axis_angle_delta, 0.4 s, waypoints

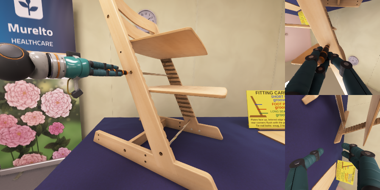R 485 -388 222, 83 25 -49, 47 15 87, 46, tips 0 -32 145, 12 31 147, -12 32 146. L 609 164 396, 85 -53 -1, 53 85 0, 0, tips 0 -7 148, 12 -34 158, -12 -13 157. Base. Head 5 7. Camera 200 9 364, 99 9 -13, 9 -100 0

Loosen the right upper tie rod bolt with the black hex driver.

right position: 0.0 0.0 0.0; gripper: 4.6; thumb: 0.0 0.0 0.0; index: 0.0 0.0 0.0; middle: 0.0 0.0 0.0
left position: -0.6 0.4 0.3; rotation: -0.19 -0.02 0.98 0.2; thumb: 0.0 -3.1 -2.5; index: 0.0 6.4 -2.1; middle: 0.0 -1.6 0.1
base: 0.0 0.0 0.0
head: -0.1 0.0
